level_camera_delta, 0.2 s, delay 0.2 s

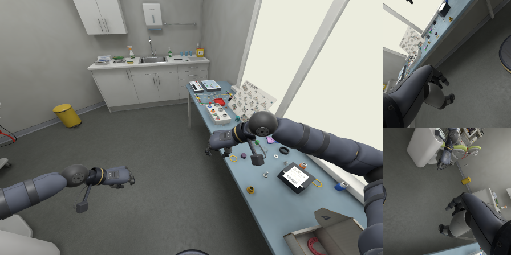R 102 421 324, 3 98 20, -99 0 15, 25, tips 15 18 125, 15 74 126, 6 43 74, -9 40 66, -22 39 59. L -304 595 282, -8 98 19, -93 -1 -36, 13, tips 16 -26 124, 15 -67 125, 6 -43 74, -10 -40 66, -21 -39 60. Base. Camera 721, 0 65 76, 100 0 0

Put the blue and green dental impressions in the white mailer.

R501500500500500500500t500500500i500500500m500500500r500500500l500500500 L501500500500500500501t501500500i500500500m500500500r500500499l500500500 B535500500
